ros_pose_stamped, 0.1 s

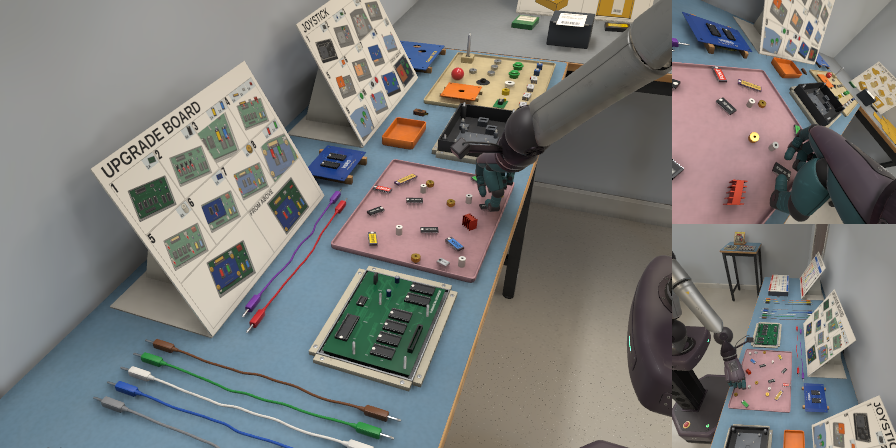R 425 -188 19, 0 0 -100, 47 -88 0, 12, tips 17 28 107, 17 66 108, 6 43 74, -10 40 66, -22 39 59. Base. Camera 276 859 693, 33 -75 -57, -92 -39 -3
pose: {position: {x: 0.4252, y: -0.1877, z: 0.0194}, orientation: {x: -0.970, y: -0.243, z: 0.002, w: 0.000}}
gripper: {position: 0.0119}
thumb: {thumb_x: 0.0172, thumb_y: 0.0277, thumb_z: 0.1066}
index: {index_x: 0.0174, index_y: 0.0658, index_z: 0.1075}
middle: {middle_x: 0.0062, middle_y: 0.0434, middle_z: 0.0742}
ring: {ring_x: -0.0100, ring_y: 0.0397, ring_z: 0.0657}
little: {little_x: -0.0216, little_y: 0.0387, little_z: 0.0592}
base: {forward: 0.0000, left: 0.0000, turn_left: 0.000}

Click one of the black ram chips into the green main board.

pose: {position: {x: 0.4262, y: -0.1873, z: 0.0119}, orientation: {x: -0.970, y: -0.243, z: 0.002, w: 0.000}}
thumb: {thumb_x: 0.0171, thumb_y: 0.0275, thumb_z: 0.1066}
index: {index_x: 0.0170, index_y: 0.0659, index_z: 0.1075}
middle: {middle_x: 0.0061, middle_y: 0.0435, middle_z: 0.0736}
ring: {ring_x: -0.0101, ring_y: 0.0395, ring_z: 0.0651}
little: {little_x: -0.0212, little_y: 0.0385, little_z: 0.0585}
base: {forward: 0.0002, left: -0.0002, turn_left: -0.001}
